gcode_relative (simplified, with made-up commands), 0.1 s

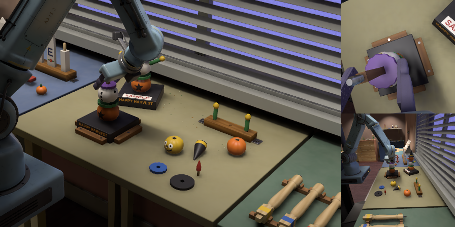R 501 9 152, 10 64 -76, 99 -15 0, 58. Camera -616 -949 817, 73 50 -46, 58 -81 5

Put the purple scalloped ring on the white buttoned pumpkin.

G4 P0
